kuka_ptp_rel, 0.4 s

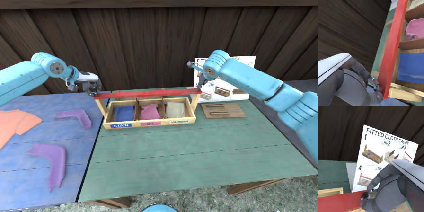R joints 79 40 -67 88 39 -86 90, 636 -272 1006, 16 16 -97, 73 -68 0, 11, tips 13 29 124, 15 65 125, 6 44 74. L joints 88 47 -79 79 76 -56 -6, 639 280 1006, 11 16 -98, -81 58 0, 12, tips 16 -28 124, 15 -66 126, 6 -43 75. Torso joints 316. Base. Head -5 45. Camera 146 -8 1374, 70 -6 -71, -9 -100 0

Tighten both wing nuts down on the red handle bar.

R: PTP_REL {A1 1.08, A2 -14.00, A3 0.12, A4 -13.42, A5 -8.30, A6 -21.51, A7 33.34}
R: GRIP(0.0)
R: SET_thumb({thumb_x -0.3, thumb_y 2.6, thumb_z -0.2})
R: SET_index({index_x 0.7, index_y -1.7, index_z -0.1})
R: SET_middle({middle_x 0.1, middle_y 0.1, middle_z -5.3})
L: PTP_REL {A1 -3.46, A2 -3.96, A3 8.65, A4 -15.86, A5 25.26, A6 -9.59, A7 -61.26}
L: GRIP(11.5)
L: SET_thumb({thumb_x -0.9, thumb_y 0.5, thumb_z 0.6})
